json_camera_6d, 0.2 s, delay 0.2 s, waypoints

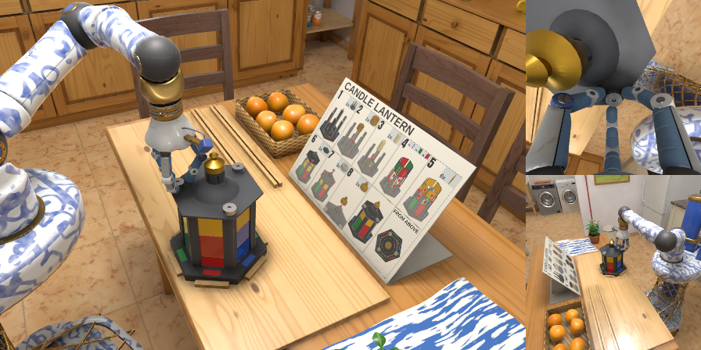R -168 9 894, 2 79 61, -92 25 -30, 28, tips 0 -22 146, 19 11 146, -20 8 146. Base. Camera 763, 3 -79 -61
{"arm": {"position": [-0.168, 0.009, 0.894], "rotation": [0.394, 0.555, -0.732, -0.919, 0.252, -0.303], "gripper": 0.028, "thumb": [0.000, -0.022, 0.146], "index": [0.019, 0.011, 0.146], "middle": [-0.020, 0.008, 0.146]}, "base": [0.000, 0.000, 0.000]}

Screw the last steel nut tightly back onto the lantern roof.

{"arm": {"position": [-0.168, 0.002, 0.889], "rotation": [0.711, 0.410, -0.571, -0.702, 0.458, -0.545], "gripper": 0.031, "thumb": [0.000, -0.022, 0.146], "index": [0.020, 0.011, 0.146], "middle": [-0.020, 0.011, 0.146]}, "base": [0.000, 0.000, 0.000]}
